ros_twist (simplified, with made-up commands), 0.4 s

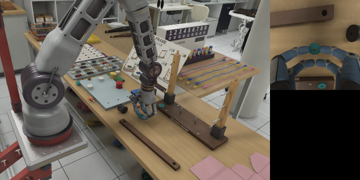R 679 -66 24, -1 0 -100, 0 100 0, 23, tips 18 -20 130, 18 19 130, -18 9 128, -18 -8 128. Base. Camera 120 -678 648, 54 67 -51, 81 -59 8

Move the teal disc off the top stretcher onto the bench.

twist: {linear: {x: 0.015, y: -0.003, z: -0.057}, angular: {x: 0.00, y: 0.00, z: 0.00}}
gripper: {position: 0.008}
thumb: {thumb_x: 0.000, thumb_y: 0.000, thumb_z: 0.000}
index: {index_x: 0.000, index_y: 0.000, index_z: 0.000}
middle: {middle_x: 0.000, middle_y: 0.000, middle_z: 0.000}
ring: {ring_x: 0.000, ring_y: 0.000, ring_z: 0.000}
cmd_vel: {linear: {x: 0.000, y: 0.000}, angular: {z: 0.000}}
